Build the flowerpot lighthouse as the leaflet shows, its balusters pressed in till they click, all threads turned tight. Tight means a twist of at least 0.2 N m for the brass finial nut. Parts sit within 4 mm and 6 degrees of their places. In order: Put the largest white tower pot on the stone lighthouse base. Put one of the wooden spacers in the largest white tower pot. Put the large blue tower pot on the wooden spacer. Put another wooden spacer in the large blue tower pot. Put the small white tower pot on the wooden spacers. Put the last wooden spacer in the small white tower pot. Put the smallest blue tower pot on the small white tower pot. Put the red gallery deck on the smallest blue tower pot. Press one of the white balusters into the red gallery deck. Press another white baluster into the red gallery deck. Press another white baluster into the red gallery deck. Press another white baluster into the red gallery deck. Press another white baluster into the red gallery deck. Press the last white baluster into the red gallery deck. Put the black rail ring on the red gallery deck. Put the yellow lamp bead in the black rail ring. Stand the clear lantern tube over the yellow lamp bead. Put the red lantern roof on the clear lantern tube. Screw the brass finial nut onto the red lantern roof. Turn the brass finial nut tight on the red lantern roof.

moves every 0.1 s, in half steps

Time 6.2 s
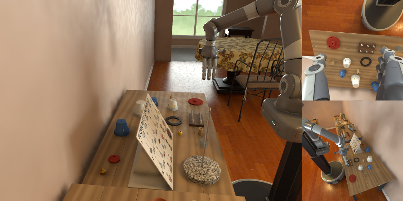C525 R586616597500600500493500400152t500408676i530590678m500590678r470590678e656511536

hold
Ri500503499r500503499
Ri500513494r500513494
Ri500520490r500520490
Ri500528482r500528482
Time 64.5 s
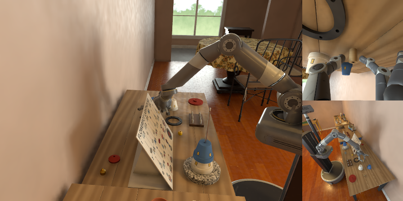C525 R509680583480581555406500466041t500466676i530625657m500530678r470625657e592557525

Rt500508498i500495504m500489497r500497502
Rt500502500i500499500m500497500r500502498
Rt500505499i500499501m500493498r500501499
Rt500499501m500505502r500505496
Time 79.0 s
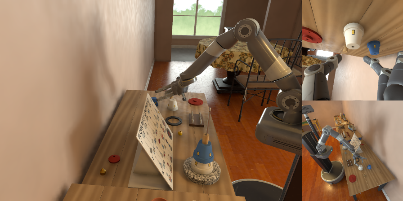C525 R536661609479570568405501470064t500455676i530625657m500543678r470622659e610540529

R499526503501500502500
R499514498
hold
hold
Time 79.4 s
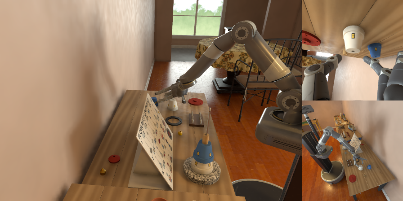C525 R536665609479570569404500470064t500455676i530625657m500543678r470622659e608542529

hold
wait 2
R502516499
R503534501
R503542501
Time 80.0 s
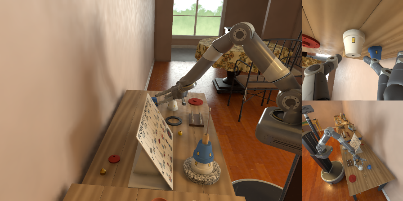C525 R536670609479570569404500470064t500455676i530625657m500543678r470622659e606544530

R500538500
R500530500
R500522500
hold
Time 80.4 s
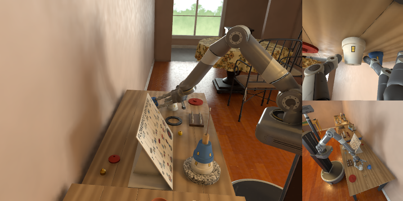C525 R537676609479570569404500470064t500455676i530625657m500543678r470622659e603548532

R500502500
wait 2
Rt500505500m500495500r500503497
hold
Rt500505500m500495500
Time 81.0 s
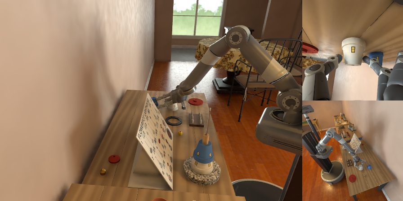C525 R536676609479570569405500470059t500458676i530625657m500540678r470622660e603548532

Rt500505500m500495500r500503497
Rt500505500m500495500
Rt500505500m500495500
Rt500502500m500497500
Rt500506499i500496504m500490498r500501499
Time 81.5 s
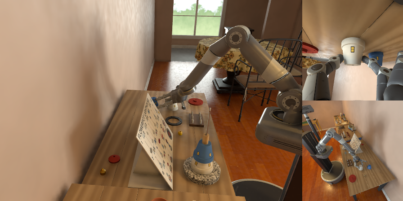C525 R537676609479570569405500470052t500462676i530625657m500537678r470621660e603548532

Rt500510498i500493506m500483496r500497502
Rt500512497i500493506m500481495r500493505
Rt500513497i500492506m500481495r500493505
Ri500492506r500496503
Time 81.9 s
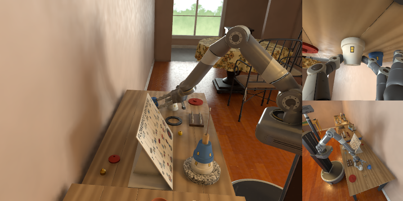C525 R536676609479570569405500470049t500462676i530617663m500535678r470610669e603548532

Rt500513497i500492506r500499501
Ri500492505
Ri500492505r500501499
R500490500i500492505
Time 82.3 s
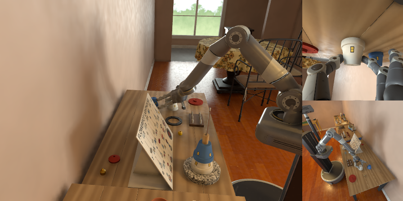C525 R537676609479570569405500470049t500462676i530607670m500535678r470608670e603548532

R500474500i500492505
R499454491r500497502
R500442477i500497501r500495503
R499432459500498500500
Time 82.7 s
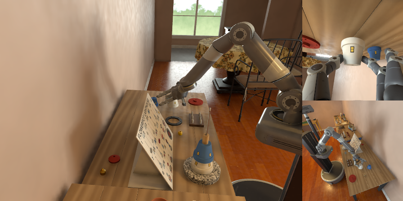C525 R536667607479569569405500470049t500462676i530600675m500535678r470606671e607543529

R498428438i500499500r500498501
R501428423i500497501r500498501
R503432415i500496502
R505438414
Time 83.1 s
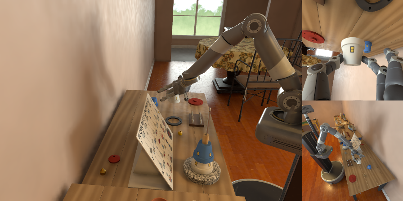C525 R537651591477569568405500469049t500462676i530597675m500535678r470603673e616532518

R505440411i500497501r500498501
R507442410499500498500
R506444408
R505444406500500500500
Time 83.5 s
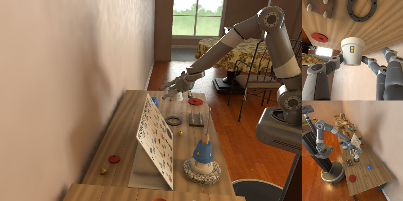C525 R538640574477570568405500468049t500462676i530594676m500535678r470601674e626524508

R504442405r500498501
R505444406
R506444408499498498500
R507444405
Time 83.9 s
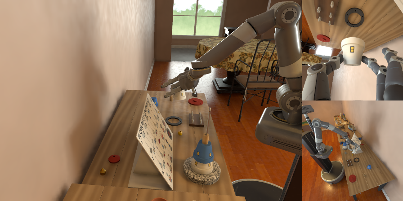C525 R539626551476570568405500467049t500462676i530594676m500535678r470600675e636520500

R507444405
R508446407500498500500
R507446405
R509446406500498500500
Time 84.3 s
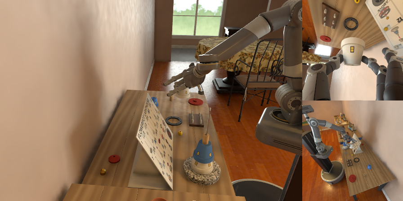C525 R541615532475570567406500466049t500462676i530594676m500535678r470600675e644517494

R508446404502496499500
R510448403502494499500
R511448405499494498500
R511450405499494498500
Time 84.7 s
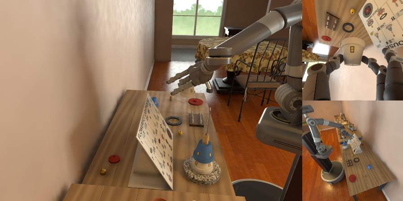C525 R544602509472569566408500461049t500462676i530594676m500535678r470599675e650516490

R513452404500492500500
R516454402500492500500
R518456401500492500500
R518462401500492500500
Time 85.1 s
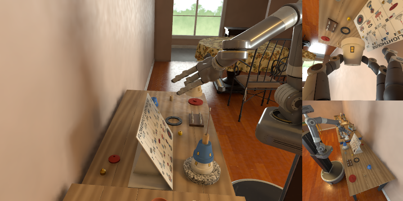C525 R548592487468569564410500456049t500462676i530594676m500535678r470599675e653516488

R520468400500492500500
R524472400500494500500
R528478398500492500500
R527490400500492500500
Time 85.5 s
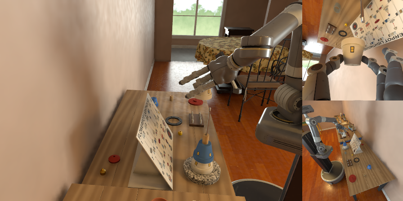C525 R553586465464569562413500450049t500462676i530594676m500535678r470599675e650516485

R527502405500494500500
R520526428499494498500
R508558467
R501570497500500500500
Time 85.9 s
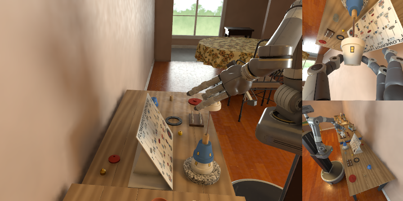C525 R558592449462570561415500447049t500462676i530594676m500535678r470599675e644518482

R499564503
R500550500
R503536501
R501522502
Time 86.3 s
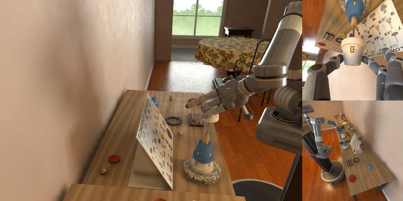C525 R557603450462569561415500447049t500462676i530594676m500535678r470599675e639519481

hold
hold
hold
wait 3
R500502500
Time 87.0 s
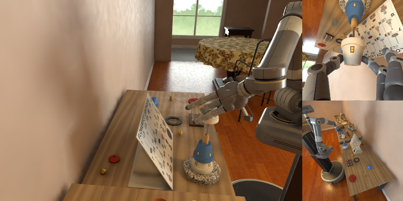C525 R557604450462570561415500447049t500462676i530594676m500535678r470599675e639519481

R498506501
R498510501
R500510500
R500508500
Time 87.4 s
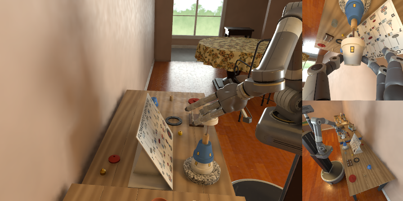C525 R557606450462570561415500447049t500462676i530594676m500535678r470599675e638520481

R500508500
R500508500
hold
hold
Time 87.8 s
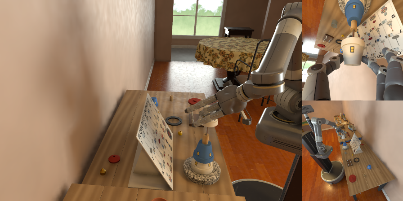C525 R557608450462570561415500447049t500462676i530594676m500535678r470599675e637520480

R501512502
R501528502e480504502
R500544500
R500556500
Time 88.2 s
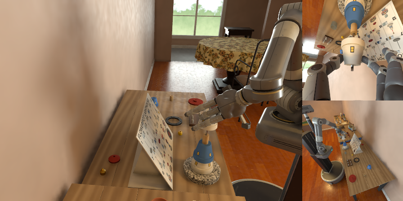C525 R557614450462570561415500447049t500462676i530594676m500535678r470599675e633521480

R500566500
R500572500
R500570500
R502562499
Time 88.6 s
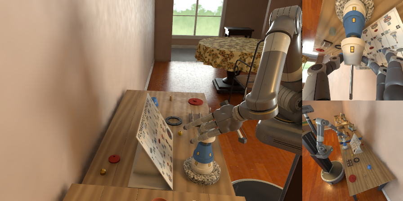C525 R557629450462569561415500447049t500462676i530594676m500535678r470599675e624525478

R502550499
R501540502
R501528502
R500518500
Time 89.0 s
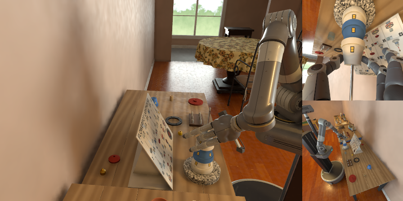C525 R557638450462569561415500447049t500462676i530594676m500535678r470599675e619528476

R500508500
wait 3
Rt500507498m500491498
Rt500499500m500499500
Rt500498500m500501500
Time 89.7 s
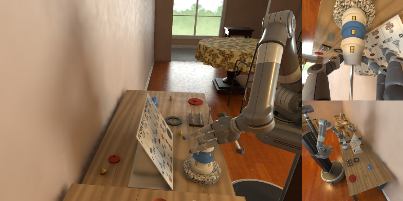C525 R557640450462570561415500447051t500462676i530594676m500536678r470599675e618528476

Rt500497500m500502500
Rt500497500m500504500
Rt500495500i500509496m500505500r500507496
Rt500496500i500519490r500515491
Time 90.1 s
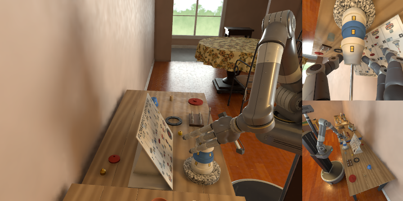C525 R557639450462570561415500447058t500458676i530596676m500539678r470600674e618528475

Ri500520489r500515490
Ri500516489r500513491
Ri500512490
R504494495i500509492r500507494
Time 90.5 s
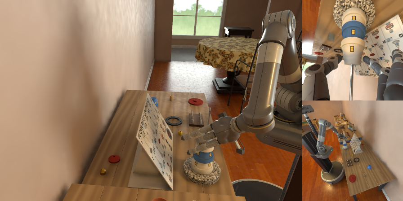C525 R557639450462570561415500447062t500456676i530616664m500541678r470614666e618528475

R510486485i500507494r500505496
R514470480i500504497r500505496
R514450485r500509492
R509434504499500498500r500505496
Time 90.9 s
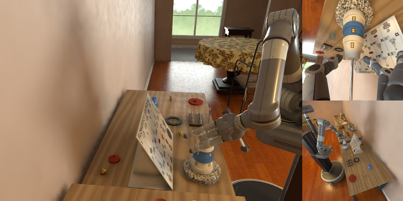C525 R560633446462570561415500447062t500456676i530624657m500541678r470621661e622526475

R499420531496500498500r500504496
R488416554495502496500r500502498
R482420569495504496500
R477432579496508498500
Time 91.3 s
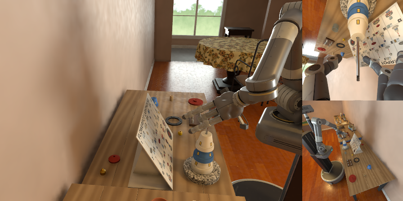C525 R558615457464573559415500448062t500456676i530624657m500541678r470624657e638519483

R473444588495512499500
R470456594495516499500
R470464599496520498500
R470472602495522496500
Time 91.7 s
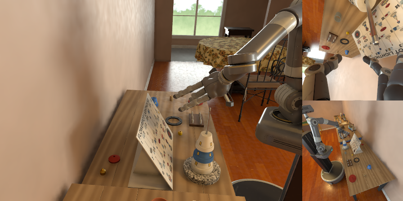C525 R552605477472576559409500458062t500456676i530624657m500541678r470625657e647517488

R468478603495524499500
R469484604495526499500
R469488604495526499500
R470492606497526499500
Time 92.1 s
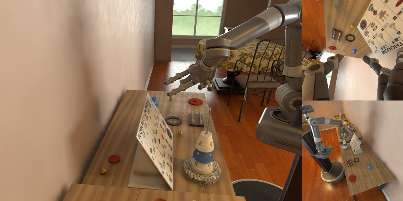C525 R545601500485579559403500476062t500456676i530624657m500542678r470625657e644517491

R473496607497526499500
R474500606496524500500
R476504605496522500500
R479508606498520501500
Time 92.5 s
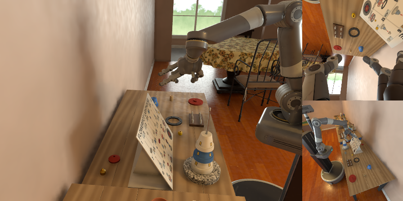C525 R539601523497581558400500495062t500456676i530624657m500542678r470625657e636519497

R482512606498518501500
R486518606498514501500
R489522604498512501500
R492528605498512501500
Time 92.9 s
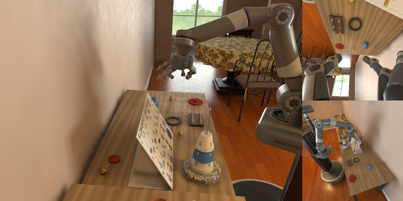C525 R536605547505583556400501507062t500456676i530624657m500542678r470625657e628523503

R496532603498510501500e476518542
R499538600501506502500
R501542599501504502500
R502544597501504502500
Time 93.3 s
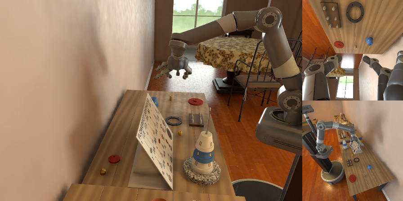C525 R535613569508583555401500513062t500456676i530624657m500542678r470625657e622527512

R502546597501504502500
R503550596501506502500
R502554594503506501500
R502556594502506499500
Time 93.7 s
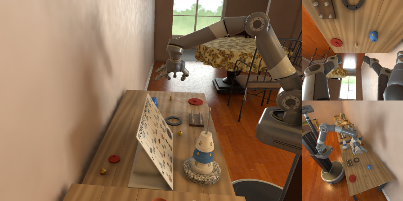C525 R536625591511583555402500518062t500456676i530624657m500542678r470625657e616533522

R500558591500506500500
R502560590501506502500
R500564586503506501500
R501566583503506501500
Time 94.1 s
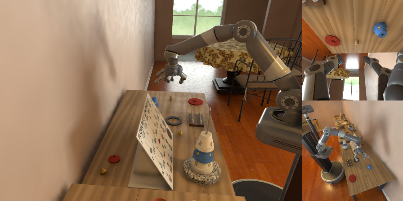C525 R536636609514583555403501523062t500456676i530624657m500542678r470625657e608544532

R500568582503506501500e473558553
R500568582503508501500
R499570580503508501500
R497570574503506501500
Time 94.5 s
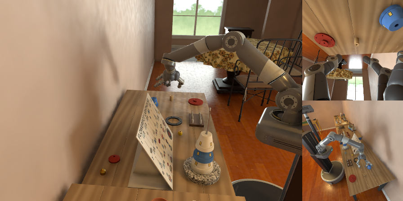C525 R536653629518582554405501530062t500456676i530624657m500542678r470625657e601559544

R498564564503504501500
R498554552503504501500
R497548539
R497540523503502501500
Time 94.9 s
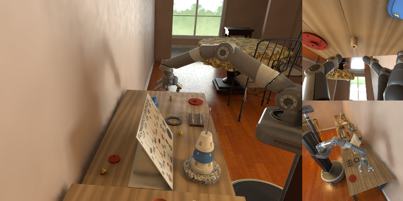C525 R536666641520581554406501534062t500456676i530624657m500542678r470625657e597573551

R499532510
R498520501
hold
hold
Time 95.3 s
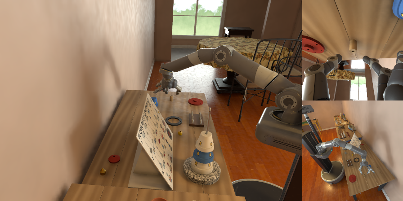C525 R536671643521581555406501534062t500456676i530624657m500542678r470625657e596576551

hold
hold
R500500500
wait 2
R502516499t500508500m500492500
